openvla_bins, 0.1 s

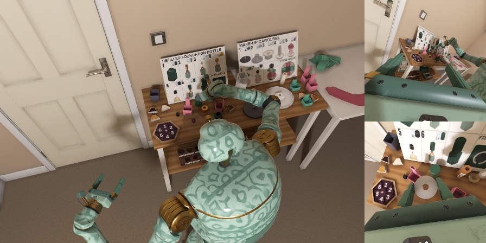R 113 -150 1549, -34 10 94, 78 -52 33, 55. L -312 254 1169, 37 -72 59, 87 6 -48, 110. Base. Camera 1338, -5 -59 -80

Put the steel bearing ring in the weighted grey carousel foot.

147 126 128 129 132 136 104 128 128 128 128 128 128 255 128 128 128
